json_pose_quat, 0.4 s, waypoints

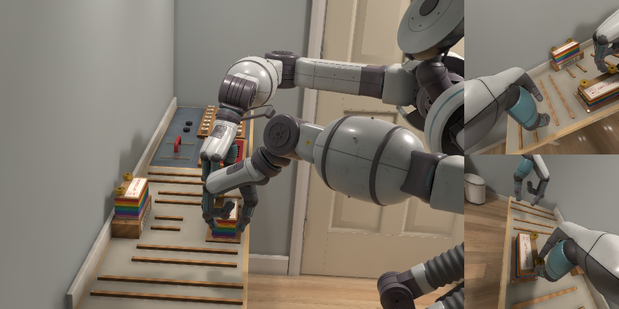R 695 140 86, -3 3 -100, 49 87 1, 8, tips 22 37 153, 24 77 155, 9 55 79. L 661 375 112, 1 -14 -99, -100 -1 -1, 21, tips 22 -29 153, 22 -87 155, 8 -54 93. Base. Camera 616 1489 681, 3 -94 -35, -100 -5 4
{"right": {"position": [0.695, 0.140, 0.086], "rotation": [0.016, -0.252, -0.968, -0.009], "gripper": 0.008, "thumb": [0.022, 0.037, 0.153], "index": [0.024, 0.077, 0.155], "middle": [0.009, 0.055, 0.079]}, "left": {"position": [0.661, 0.375, 0.112], "rotation": [0.048, 0.707, -0.704, 0.052], "gripper": 0.021, "thumb": [0.022, -0.029, 0.153], "index": [0.022, -0.087, 0.155], "middle": [0.008, -0.054, 0.093]}, "base": [0.000, 0.000, 0.000]}

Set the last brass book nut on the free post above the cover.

{"right": {"position": [0.695, 0.140, 0.082], "rotation": [0.016, -0.256, -0.967, -0.009], "gripper": 0.000, "thumb": [0.023, 0.047, 0.151], "index": [0.025, 0.068, 0.152], "middle": [0.009, 0.056, 0.079]}, "left": {"position": [0.662, 0.375, 0.112], "index": [0.022, -0.087, 0.154]}}
